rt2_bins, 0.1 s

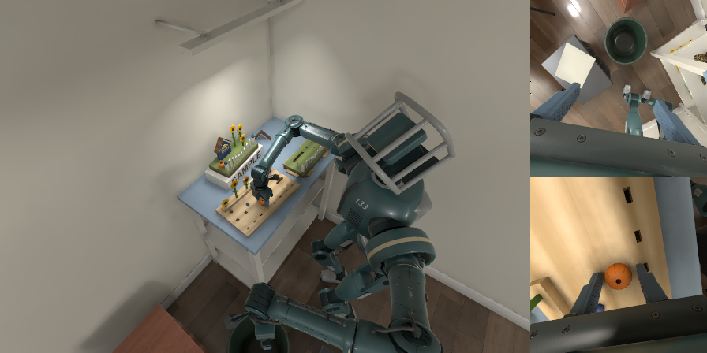R 446 -233 37, 0 0 -100, -63 78 0, 52. L 459 341 239, 0 0 -100, 0 -100 0, 110. Base. Camera 427 508 1060, 0 -66 -75, -100 7 -6

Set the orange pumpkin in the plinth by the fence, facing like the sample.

0 128 128 128 128 128 128 227 128 128 128 128 128 128 0 128 128 128
